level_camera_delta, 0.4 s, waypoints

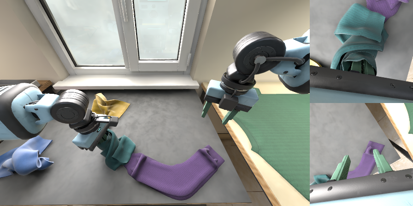R 206 278 228, 0 100 0, 89 0 -45, 56. L -186 398 182, 16 98 -6, -22 -3 -98, 3. Base. Head 0 43. Camera 607, 0 68 73, 100 0 0

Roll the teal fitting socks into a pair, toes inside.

R500500500 L464499504507506518501 B500500500
